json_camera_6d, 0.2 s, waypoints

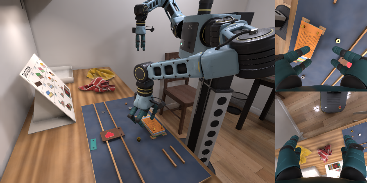R 16 -305 979, -2 90 43, 8 43 -90, 112, tips 19 -66 131, 19 66 131, -19 66 131, -19 -66 131. L 26 128 610, -2 91 42, -66 31 -68, 49, tips 19 33 116, 19 -33 116, -19 -32 116, -19 33 116. Base. Camera 440, 2 -90 -43
{"right": {"position": [0.016, -0.305, 0.979], "rotation": [0.997, -0.015, 0.081, 0.080, 0.430, -0.899], "gripper": 0.112, "thumb": [0.019, -0.066, 0.131], "index": [0.019, 0.066, 0.131], "middle": [-0.019, 0.066, 0.131], "ring": [-0.019, -0.066, 0.131]}, "left": {"position": [0.026, 0.128, 0.610], "rotation": [0.751, 0.290, -0.593, -0.660, 0.309, -0.685], "gripper": 0.049, "thumb": [0.019, 0.033, 0.116], "index": [0.019, -0.033, 0.116], "middle": [-0.019, -0.032, 0.116], "ring": [-0.019, 0.033, 0.116]}, "base": [0.000, 0.000, 0.000]}

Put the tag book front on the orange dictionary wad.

{"right": {"position": [0.016, -0.305, 0.980], "rotation": [0.997, -0.015, 0.082, 0.080, 0.429, -0.900], "gripper": 0.112, "thumb": [0.019, -0.066, 0.131], "index": [0.019, 0.066, 0.131], "middle": [-0.019, 0.066, 0.131], "ring": [-0.019, -0.066, 0.131]}, "left": {"position": [-0.039, 0.133, 0.596], "rotation": [0.986, 0.094, -0.135, -0.162, 0.415, -0.896], "gripper": 0.049, "thumb": [0.019, 0.033, 0.116], "index": [0.019, -0.032, 0.116], "middle": [-0.019, -0.032, 0.117], "ring": [-0.019, 0.033, 0.117]}, "base": [0.000, 0.000, 0.000]}
